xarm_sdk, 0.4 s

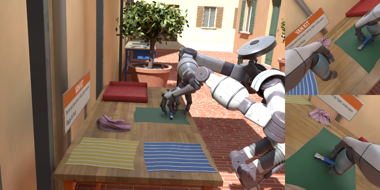R 705 110 882, 0 -1 -100, 100 1 0, 32, tips 21 30 153, 30 84 154, 6 83 154. L 673 354 964, 0 1 -100, -97 24 0, 40, tips 21 -28 153, 30 -88 154, 6 -88 154. Base. Camera 881 1900 1459, 0 -97 -26, -100 -2 4
right.set_servo_cartesian([705.1, 110.0, 881.6, 179.8, 0.4, 90.5])
right.set_gripper_position(232)
right.move_thumb(21.0, 30.5, 153.2)
right.move_index(29.7, 83.6, 154.4)
right.move_middle(6.2, 83.0, 154.4)
left.set_servo_cartesian([673.4, 353.5, 963.9, -179.9, 0.5, -104.1])
left.set_gripper_position(283)
left.move_thumb(21.1, -28.1, 153.2)
left.move_index(30.3, -88.0, 154.4)
left.move_middle(6.0, -88.3, 154.4)
base.move(0.0, 0.0, 0.0)

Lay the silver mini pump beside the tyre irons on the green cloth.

right.set_servo_cartesian([705.1, 110.1, 894.7, 179.8, 0.4, 90.5])
right.set_gripper_position(218)
right.move_thumb(20.9, 32.0, 153.3)
right.move_index(29.7, 83.4, 154.6)
right.move_middle(6.3, 83.2, 154.4)
left.set_servo_cartesian([673.2, 353.4, 964.0, -179.9, 0.5, -104.1])
left.move_thumb(21.3, -28.4, 153.2)
left.move_index(30.3, -87.2, 154.4)
left.move_middle(6.0, -88.4, 154.3)
base.move(0.1, 0.0, 0.0)
